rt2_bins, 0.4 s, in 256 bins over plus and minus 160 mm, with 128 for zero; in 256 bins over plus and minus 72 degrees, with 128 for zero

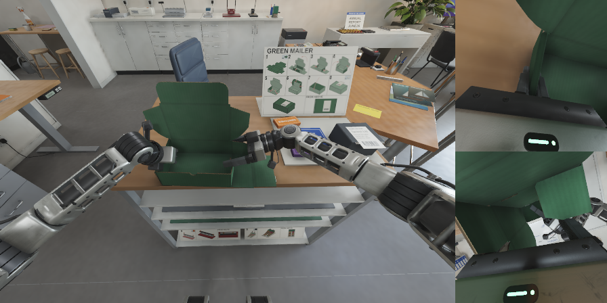R 495 -1 922, -1 94 -34, -99 4 16, 106. L 497 211 885, 55 -2 -83, -3 -100 1, 10. Base. Head 0 47. Camera 116 -2 1329, 69 0 -73, 0 -100 0

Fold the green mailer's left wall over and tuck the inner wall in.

0 128 128 128 128 128 128 12 128 127 143 129 128 128 244 128 128 128 128 128
